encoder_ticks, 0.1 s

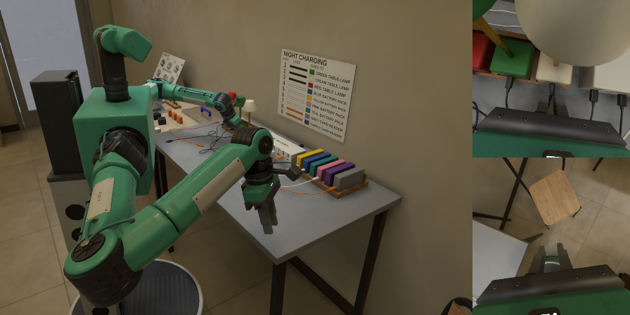R joints 122 90 -101 125 -92 102 -112, 427 -485 217, 21 -14 -97, -57 -82 0, 25. L joints 48 80 -55 118 54 -73 63, 550 476 48, 46 19 -87, 37 -93 -1, 10. Torso joints 537. Base. Camera 221 -1109 723, 17 88 -45, 98 -19 1
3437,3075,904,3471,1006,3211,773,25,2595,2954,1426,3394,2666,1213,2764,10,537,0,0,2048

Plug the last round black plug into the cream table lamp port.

3436,3074,904,3470,1006,3210,773,25,2593,2957,1426,3396,2665,1218,2766,25,537,0,0,2048
